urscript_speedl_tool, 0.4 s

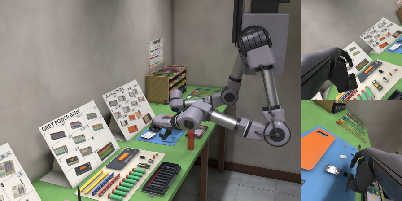R 187 729 1879, 0 100 0, 57 0 82, 9, tips 15 29 108, 22 63 110, 5 44 74, -11 40 66, -27 37 59. L 15 555 1285, -39 86 31, 68 50 -54, 10, tips 16 -29 108, 22 -64 110, 5 -43 74, -11 -40 66, -27 -37 59. Base. Camera 758, -1 30 96, 100 2 0

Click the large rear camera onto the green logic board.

speedl(in_tool([0.004, 0.000, 0.014, 0.00, 0.00, 0.00]), a=5) # right
rq_move(231) # right
set_thumb([0.000, 0.000, 0.000]) # right
set_index([0.000, 0.000, 0.000]) # right
set_middle([0.000, 0.000, 0.000]) # right
set_ring([0.000, 0.000, 0.000]) # right
set_little([0.000, 0.000, 0.000]) # right
speedl(in_tool([0.000, 0.000, 0.000, 0.00, 0.00, 0.00]), a=5) # left
rq_move(227) # left
set_thumb([0.000, 0.000, 0.000]) # left
set_index([0.000, 0.000, 0.000]) # left
set_middle([0.000, 0.000, 0.000]) # left
set_ring([0.000, 0.000, 0.000]) # left
set_little([0.000, 0.000, 0.000]) # left
set_base([0.000, 0.000, 0.000])
